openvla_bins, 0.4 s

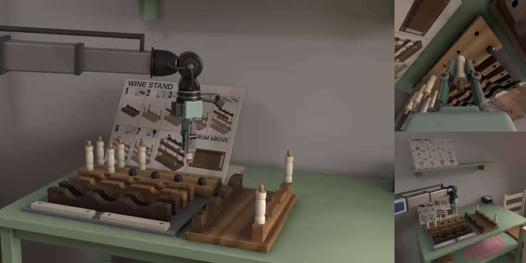R -24 40 1605, -1 97 23, 42 22 -88, 20. Camera 1336, 1 -97 -23

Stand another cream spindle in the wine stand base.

196 129 99 127 135 130 1
